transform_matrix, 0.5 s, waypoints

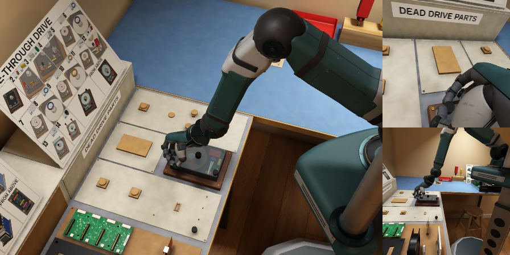R 376 436 42, -27 33 -90, 95 27 -19, 0, tips 22 35 106, 20 56 107, 7 45 63. Base. Camera -339 607 1145, 59 -19 -79, -31 -95 0
matrix: -0.179 0.946 -0.270 0.376 0.906 0.266 0.330 0.436 0.384 -0.185 -0.904 0.042; gripper: 0.000; thumb: 0.022 0.035 0.106; index: 0.020 0.056 0.107; middle: 0.007 0.045 0.063
base: 0.000 0.000 0.000

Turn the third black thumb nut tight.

matrix: -0.168 0.947 -0.275 0.376 0.906 0.258 0.335 0.433 0.388 -0.193 -0.901 0.042; thumb: 0.021 0.045 0.101; index: 0.021 0.047 0.102; middle: 0.007 0.045 0.062
